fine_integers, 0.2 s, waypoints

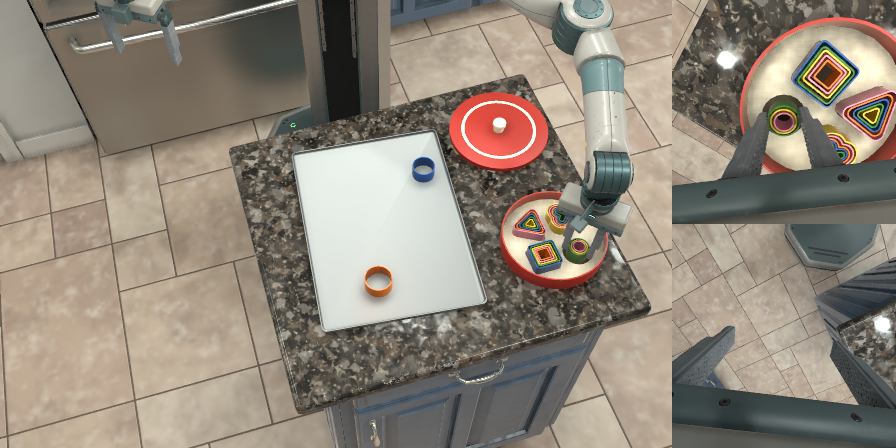R 469 -229 235, 0 0 -100, 0 100 0, 128. L 549 748 33, 0 -1 -100, -17 -99 1, 41. Base. Camera 1483 633 1481, -49 -22 -84, -33 94 -6
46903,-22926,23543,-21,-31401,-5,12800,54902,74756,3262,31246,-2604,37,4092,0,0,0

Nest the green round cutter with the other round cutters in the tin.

46918,-22894,23539,-20,-31408,-15,12800,54880,74818,3196,31234,-2603,21,5093,0,-2,0
